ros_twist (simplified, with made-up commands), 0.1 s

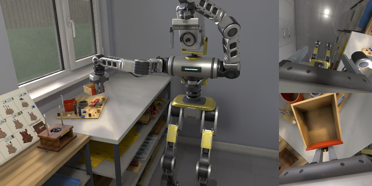R 287 -539 174, -6 -13 -99, -90 43 0, 17. L 404 13 485, 0 0 -100, 0 -100 0, 110. Base. Camera 1422 205 624, -87 -36 -33, -37 93 -3

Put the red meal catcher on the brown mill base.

right_twist: {linear: {x: 0.155, y: 0.149, z: 0.058}, angular: {x: 0.00, y: 0.00, z: -0.49}}
right_gripper: {position: 0.000}
left_twist: {linear: {x: 0.000, y: 0.000, z: 0.000}, angular: {x: 0.00, y: 0.00, z: 0.00}}
left_gripper: {position: 0.110}
cmd_vel: {linear: {x: 0.000, y: 0.000}, angular: {z: 0.00}}
